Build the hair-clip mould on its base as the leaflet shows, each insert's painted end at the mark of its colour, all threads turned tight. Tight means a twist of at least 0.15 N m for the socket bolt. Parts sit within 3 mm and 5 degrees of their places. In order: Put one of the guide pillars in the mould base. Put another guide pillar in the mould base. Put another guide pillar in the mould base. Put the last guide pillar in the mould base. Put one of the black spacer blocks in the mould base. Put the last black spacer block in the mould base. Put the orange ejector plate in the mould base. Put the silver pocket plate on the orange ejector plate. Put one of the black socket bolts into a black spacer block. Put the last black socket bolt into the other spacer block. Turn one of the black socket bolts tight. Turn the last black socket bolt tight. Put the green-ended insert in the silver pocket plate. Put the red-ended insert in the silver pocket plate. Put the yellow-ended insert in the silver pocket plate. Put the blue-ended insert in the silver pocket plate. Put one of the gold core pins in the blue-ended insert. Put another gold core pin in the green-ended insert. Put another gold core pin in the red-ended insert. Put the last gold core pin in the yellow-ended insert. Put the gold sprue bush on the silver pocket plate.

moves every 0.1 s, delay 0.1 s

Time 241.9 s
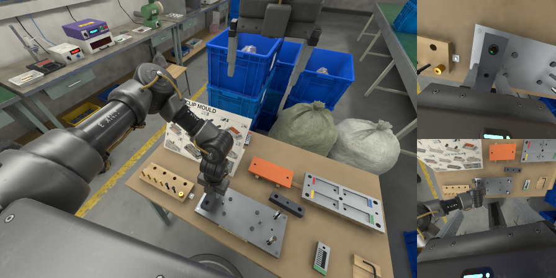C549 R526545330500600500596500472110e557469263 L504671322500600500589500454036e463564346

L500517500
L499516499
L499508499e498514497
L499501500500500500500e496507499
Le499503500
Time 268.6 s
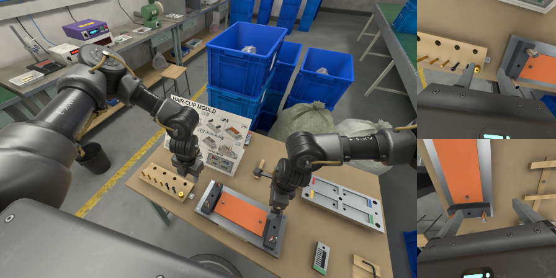C549 R565658312500600500529500596110e616559298 L481657334500600500589500454050e434552350

R556500508500491500500
R557501507500490500500
R557501508500490500500e530492473
R557501508500490500500e525491476
R557501508500491499500
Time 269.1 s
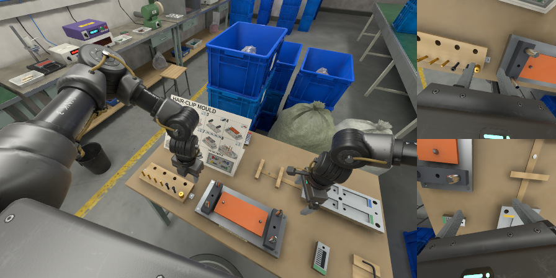C549 R594659316499600500512500599110e633555284 L481657334500600500589500454050e434552350

R557501507500491499500
R556500508501491500500
R555500508501490500500 L500500500
R556501507500490500500
R555501508500491500500
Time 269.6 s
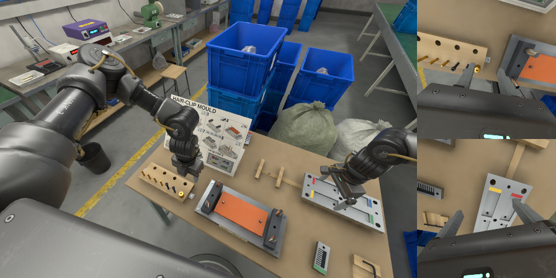C549 R623659321499600500495500600110e641554274 L481657334500600500589500454050e434552350

R552509508500491499500
R546519506500492499500
R531527504500495499500
R514530502501498500500
R502522501
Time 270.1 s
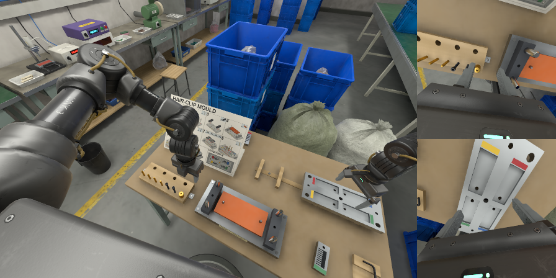C549 R642669323499600500484500599110e640561275 L481657334500600500589500454050e433552350

hold
R499500500500500499500
hold
R500500500500500500460
R500500500500500500460
